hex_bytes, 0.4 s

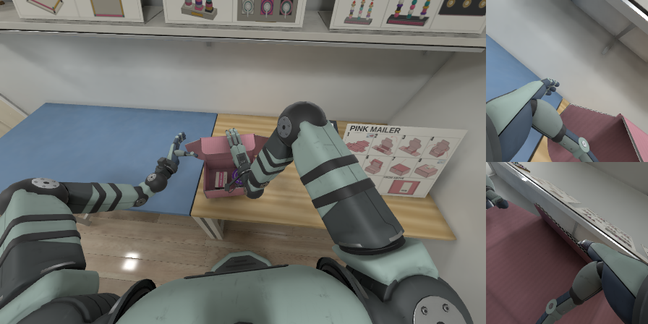R -46 507 424, -31 48 82, -18 -88 45, 81, tips 13 -31 88, 18 110 89, 3 111 91, -11 111 88. L -209 505 444, 84 2 54, 54 -3 -84, 81, tips 13 31 89, 18 -110 89, 3 -110 90, -11 -111 87. Base. Head -6 55. Camera 674, 0 82 57, 100 0 0

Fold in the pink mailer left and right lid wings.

80A85E76B9337F77FF000800800800800800800800800800800800800800800800800800800000800800800800800800800800800800800800800800800800800
